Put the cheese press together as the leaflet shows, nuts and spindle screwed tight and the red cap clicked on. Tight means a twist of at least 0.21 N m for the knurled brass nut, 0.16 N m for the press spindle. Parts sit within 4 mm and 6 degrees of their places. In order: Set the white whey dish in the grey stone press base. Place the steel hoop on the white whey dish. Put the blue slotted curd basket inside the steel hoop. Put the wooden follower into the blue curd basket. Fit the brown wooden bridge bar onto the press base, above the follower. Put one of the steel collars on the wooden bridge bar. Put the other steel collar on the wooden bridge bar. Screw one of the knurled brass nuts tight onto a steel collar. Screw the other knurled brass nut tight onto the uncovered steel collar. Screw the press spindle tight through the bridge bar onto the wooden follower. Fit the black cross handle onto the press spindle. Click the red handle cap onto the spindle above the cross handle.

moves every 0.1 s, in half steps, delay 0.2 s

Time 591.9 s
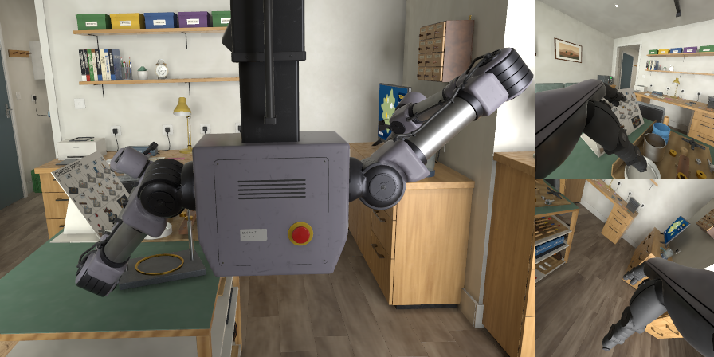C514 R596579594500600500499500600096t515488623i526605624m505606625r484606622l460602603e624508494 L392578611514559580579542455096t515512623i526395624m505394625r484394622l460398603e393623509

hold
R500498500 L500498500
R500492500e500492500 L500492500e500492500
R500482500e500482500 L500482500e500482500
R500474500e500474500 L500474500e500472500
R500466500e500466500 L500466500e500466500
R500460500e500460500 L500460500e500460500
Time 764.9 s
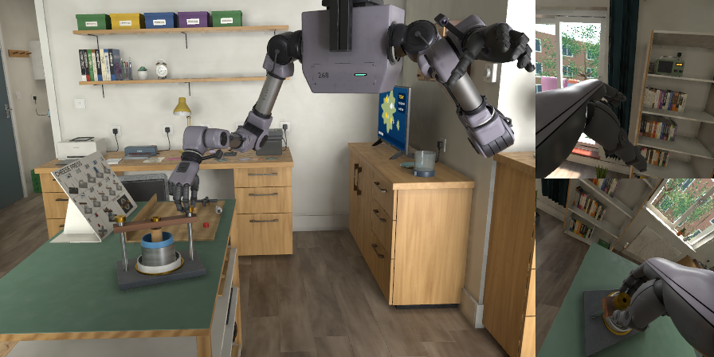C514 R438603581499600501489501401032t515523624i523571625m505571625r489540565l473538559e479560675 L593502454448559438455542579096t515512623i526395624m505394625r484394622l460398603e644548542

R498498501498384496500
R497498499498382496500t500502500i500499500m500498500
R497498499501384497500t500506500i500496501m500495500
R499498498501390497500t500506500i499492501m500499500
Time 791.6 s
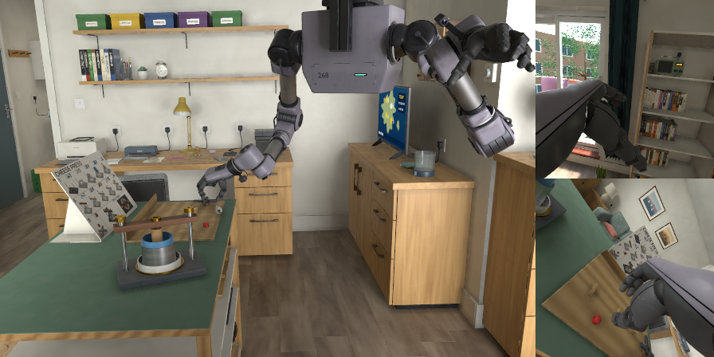C514 R445616654474590534403476491039t515520625i523574625m505574625r489540566l473538559e520549707 L593502454448559438455542579096t515512623i526395624m505394625r484394622l460398603e644547542

R509534605533490486500
R506536599534492483500
R504538581532494484500
R500536560527496487500
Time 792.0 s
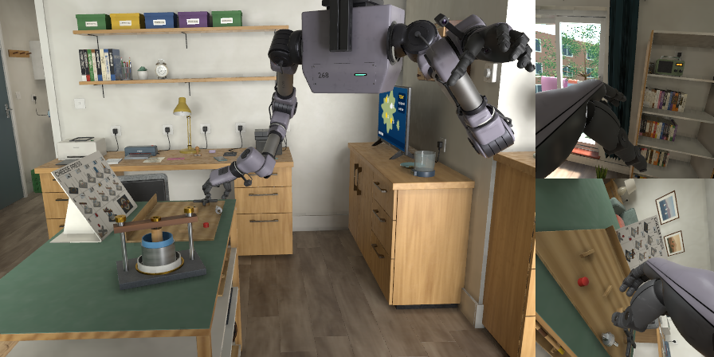C514 R447623677477583550403486479039t515520625i523574625m505574625r489540566l473538559e516539716 L593502454448559438455542579096t515512623i526395624m505394625r484394622l460398603e644548542

R500524531516498492500
R499508512
hold
hold
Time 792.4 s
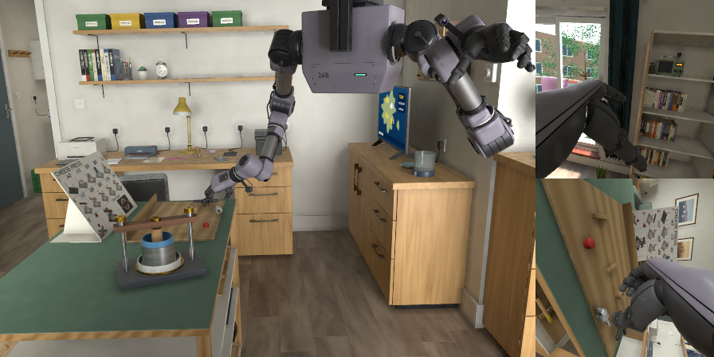C514 R448629691483575564403499475039t515520625i523574625m505574625r489540566l473538559e514538717 L593502454448559438455542579096t515512623i526395624m505394625r484394622l460398603e644548542

R496514515
R492530533
R492538542
R492536538500502500500
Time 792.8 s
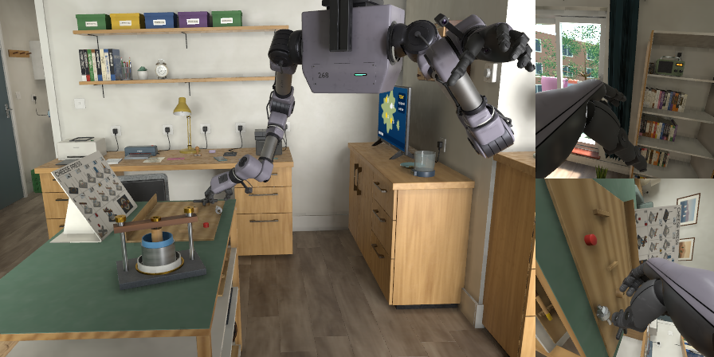C514 R447632694483574565403500475039t515520625i523574625m505574625r489540566l473538559e513539717 L593502454448559438455542579096t515512623i526395624m505394625r484394622l460398603e644548542

R494538534
R494540529t500503500i500499500m500498500
R496540529t500506500i500495500m500495500
R496536524t500509500i499492500m500492500
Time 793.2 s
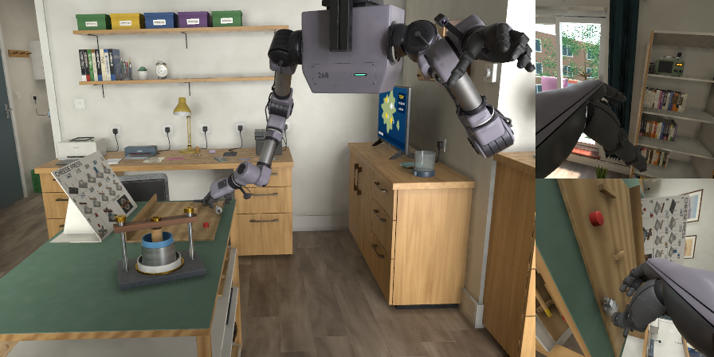C514 R446639701483574565403500475039t515520625i523574625m505574625r489540566l473538559e513540715 L593502454448559438455542579096t515512623i526395624m505394625r484394622l460398603e644548542

R499522516t500510500i499490500m500490500
Rt500504500i500495500m500495500
Rt500501500i500499500m500499500
R501502502t502514496i500494498m500495498r500500499l500500499
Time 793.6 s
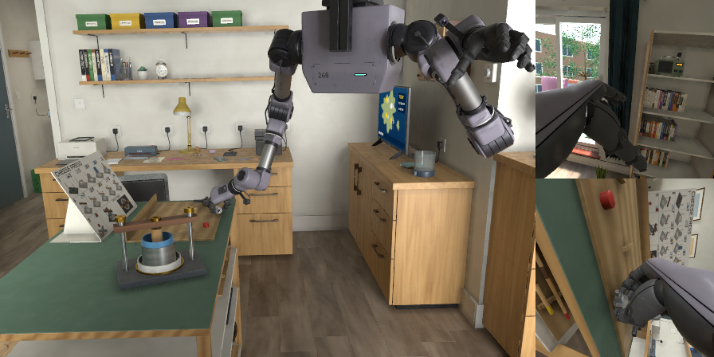C514 R445645705483574565403500475023t515527625i522566626m505565626r489540566l473538559e512543713 L593502454448559438455542579096t515512623i526395624m505394625r484394622l460398603e644548542

Rt503527490i499487496m500489495r500500497l500500497
Rt504535485i499482494m500484493
Rm500484493r500500497l500500498
Ri498481493m500483492r500500497l500500498
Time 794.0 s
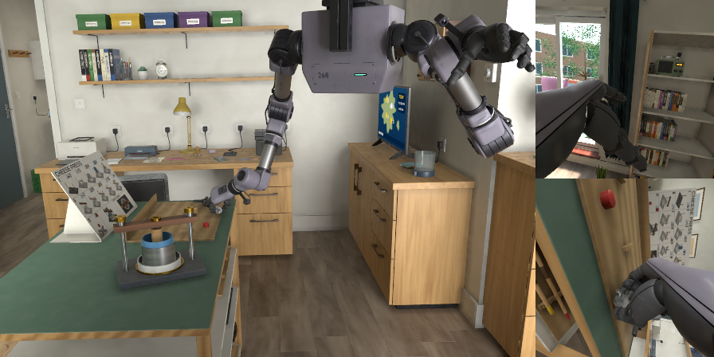C514 R445645705483574565403500475021t515530624i522566626m505565625r489540564l473538557e512543713 L593502454448559438455542579096t515512623i526395624m505394625r484394622l460398603e644548542

R499496498l500500498
R497478490495500498500r500500497l500500498
R494456478489500496500
R485446452480500496500t505533485r500501497l500501498
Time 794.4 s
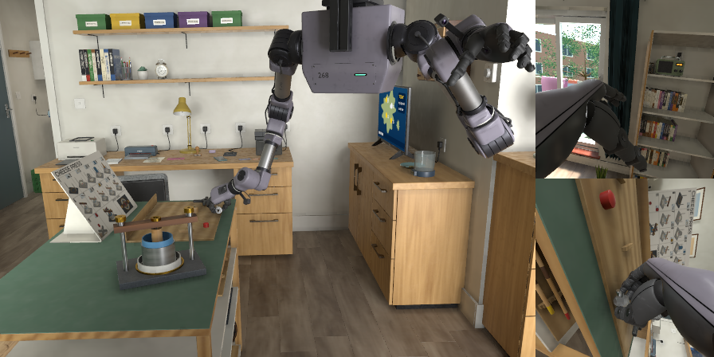C514 R445645705484575565403500476020t514530624i522566625m505565625r489540560l473538555e512543713 L593502454448559438455542579096t515512623i526395624m505394625r484394622l460398603e644548542

R478446424472500494500
R474450406468500493500
R473452404468500493500r500501499l500501498
R476454405468502493500
